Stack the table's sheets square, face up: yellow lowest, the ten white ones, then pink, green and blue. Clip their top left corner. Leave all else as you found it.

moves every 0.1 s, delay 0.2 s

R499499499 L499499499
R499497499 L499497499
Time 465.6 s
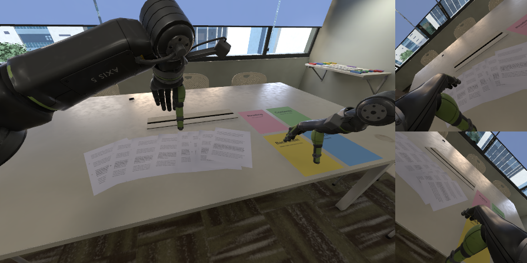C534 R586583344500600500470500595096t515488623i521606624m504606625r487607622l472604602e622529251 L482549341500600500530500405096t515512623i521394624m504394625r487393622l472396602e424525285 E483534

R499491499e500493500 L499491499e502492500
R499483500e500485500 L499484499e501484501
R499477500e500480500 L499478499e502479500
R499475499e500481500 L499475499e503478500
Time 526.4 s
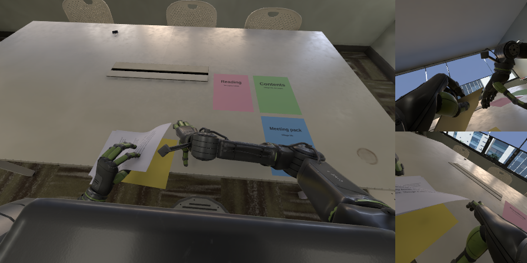C558 R483628315476597497467495594096t515464607i521629607m504630608r487631604l470624585e581599287 L450614295555536575494592461012t519466626i521450621m504426625r488425622l473423609e404590185 E505558

R497497502504485496500 L510530491503498500500
R490500500505484494500 L507526496500498500500
R488500499506484494500 L504518500498497500500
R489500499506484494500 L502509500
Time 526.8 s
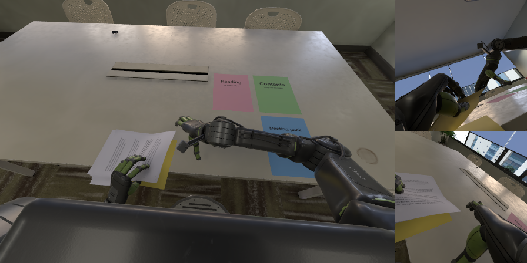C557 R486626317481598496446493584096t515464607i521629607m504630608r487631604l470624585e584593290 L454627290552532579496594465012t519466626i521451621m504426625r488425622l473423609e412596185 E505558

R490500499506484494500 L501502500
R490500499505485494500
R490500499505485494500 L500499501499500500500
R490500499506484494500e490485512
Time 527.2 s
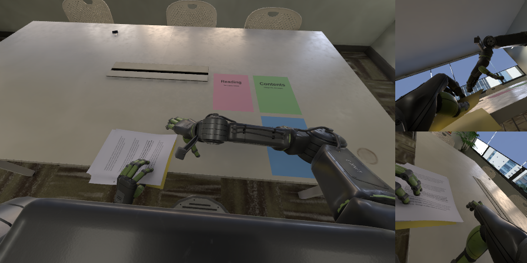C557 R481626316491600502426492567096t515464607i521629607m504630608r487631604l470624585e580589295 L455631290550533580497593463012t519466626i521451621m504426625r488425622l473423609e414597185 E505558

R491500499506484494500
R491499499506484494500 L501500500
R487500499505485495500
R472502501503491497500
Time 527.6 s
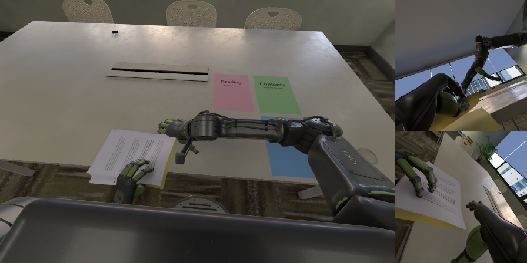C558 R477627316500599510411495546096t515464607i521629607m504630608r487631604l470624585e575583300 L454631290550534580497593463012t519466626i521451621m504426625r488425622l473423609e414597185 E505558

R458504503
R455506503
R460509503
R467513502
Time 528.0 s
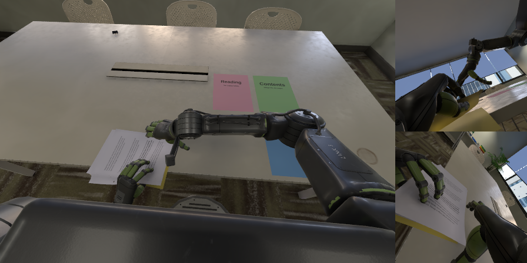C558 R463628317503599514407497536096t515464607i521629607m504630608r487631604l470624585e559583303 L455631290550534580497593463012t519466626i521451621m504426625r488425622l473423609e414597185 E505558

R474516502e473505497
R483519502
R492519501
R498518500
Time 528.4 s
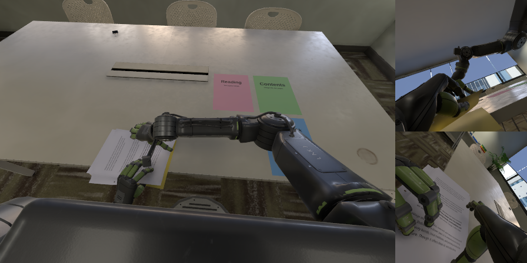C558 R449634318503599514407497536096t515464607i521629607m504630608r487631604l470624585e547585302 L455631290550534580497593463012t519466626i521451621m504426625r488425622l473423609e414597185 E505558

R501515500 L501500500
R501515500e499513492 L503505498503500500500
R501514501e499517490 L505510495507500500500
R501508500e499512493 L506512494508500500500
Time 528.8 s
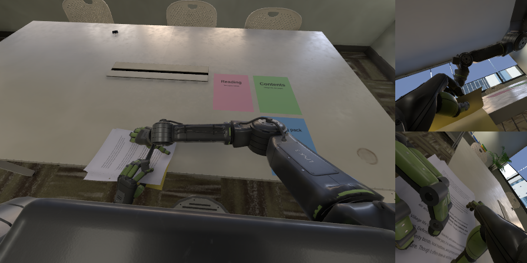C558 R448642318502599514407497536096t515463606i521629607m504630608r487631604l470624585e546590299 L455631290550534580497593463012t519466626i521451621m504426625r488425622l473423609e415598185 E505558

Rt501501501 L505513495507499500500
L504514497507499499500
L503514499507500499500
R502505502t504501502i499500501 L503512500504500500500
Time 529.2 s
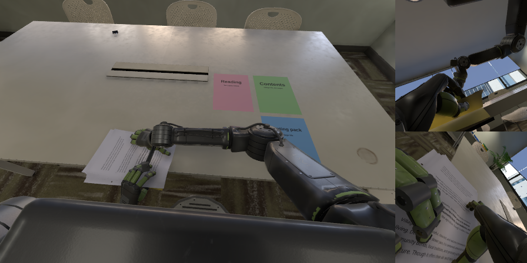C557 R447644318503599514407498536096t513463605i522630606m504631608r487631604l470624585e545592298 L456637288549524584497597474012t517466626i521451620m504426625r488425622l473423609e420603189 E505558

Rt504502502 L503509501
Rt505502502 L502508501
Rm499500500 L501508501
Rt505502503
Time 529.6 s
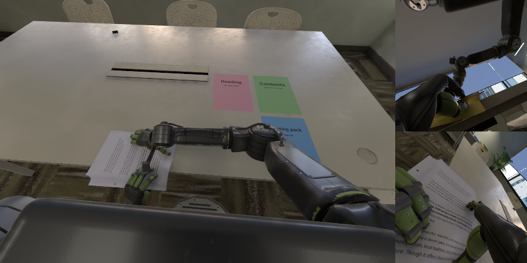C557 R447644318503599514406498535096t513463605i521630607m504631608r487631604l470624585e545592298 L457641288549519585498598479012t517466626i521451620m504426625r488425622l473423609e421607191 E505558

hold
Rt505503503i499499501 L502500501
Rt506503503
Ri499498501m501500500
Lt498507499i500485505m500506501r500507500l500506500
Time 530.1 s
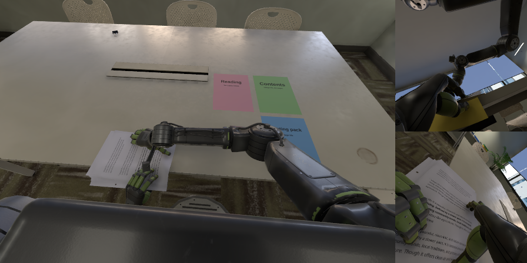C557 R447644318503599514406498535096t514463605i521631607m503631608r487631604l470624584e545592298 L457643288549519585498598479012t517466626i521451620m504426625r488425622l473423609e421607192 E505558

Rt506503504 Lt497519498i500470505m500499500r500501500l500501500
Rt506504504i499498502 Lt497521498i499468504m500498500l500499500
Lt499510500i500487501
Ri500497502 Lt500501500i500501500
Ri500496502
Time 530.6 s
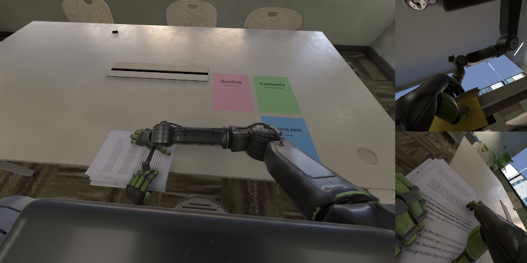C557 R447644318503599514406498535096t515463605i521631606m504631608r487631604l470624584e545592298 L457643288549519585498598479044t514483624i520421626m504426625r488426622l473424609e421607192 E505558

L499500499
Ri500496503 L493500491t500499500i500501500
L487501482
Rm499500500 L485501478
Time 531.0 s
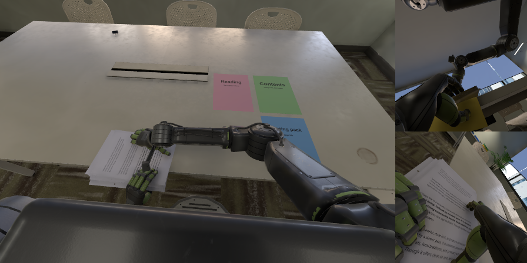C557 R447644318503599514406498535096t515463605i521630606m504630608r487631604l470624584e545592298 L456643287549519585498598479041t515481624i521425626m504426625r488426622l473424609e420606191 E505558

L486500476
Ri500496503 L487500476
R502504500 L490501477500501500500
R502494500 L499501481500503499500
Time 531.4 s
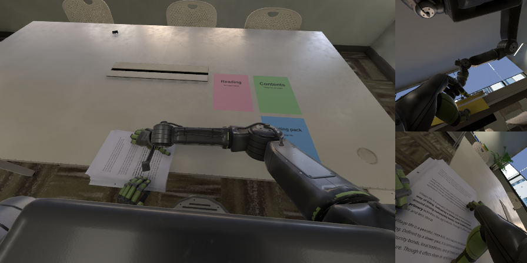C557 R447644318503599514406498535096t515463605i521630607m504630608r487631604l470624584e545592298 L450643276549519585498598479040t515481624i521425626m504426625r487426622l473424609e418601187 E505558

R502485501500502501500t504504503i500496503 L511500486500506498500
R502484503501507501500i500499500 L529499493500507499500
R504489503501512501500t497498499i500502498 L543499499500507499500e514506500
R507494504500515501500t496497498i500503498 L549499503500506499500e518509501
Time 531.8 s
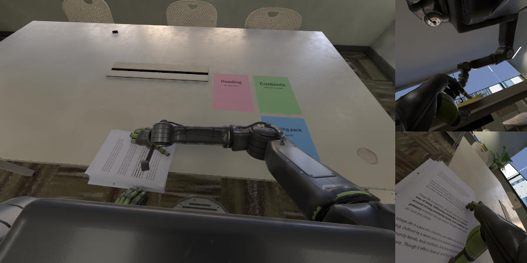C557 R448640318503599514407498538096t519466608i521627609m503630608r487631604l470624584e546591299 L451644268554519582498598479040t515481624i521425626m504426625r488426622l473424609e418599185 E505558

R511497508500517501500 L549499504500505499500e511510505
R515499512500518500500 L549499504500504499500e504510509
R519499515500518500500 L546498504500504499500e500511512
R523499518500517500500 L528499503e498507508
